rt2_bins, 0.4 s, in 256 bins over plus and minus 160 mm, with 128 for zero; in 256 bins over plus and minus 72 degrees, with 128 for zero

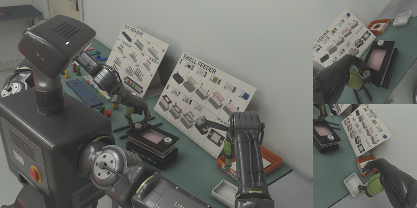R 381 -327 966, 1 0 -100, 91 43 1, 40, tips 15 19 124, 24 74 125, 6 74 125, -10 40 66, -21 40 59. L 383 54 907, 4 -1 -100, -84 54 -4, 19, tips 16 -31 124, 23 -67 125, 5 -63 124, -10 -42 56, -22 -41 51. Base. Camera -315 -624 1563, 66 56 -50, 67 -74 5

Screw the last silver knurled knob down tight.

0 128 128 128 128 128 128 149 128 128 128 128 128 128 128 128 128 128 128 128 128 128 128 129 128 129 129 131 195 162 128 144 130 129 116 129 128 117 129 127 128 130 127 128 130 128 128 128
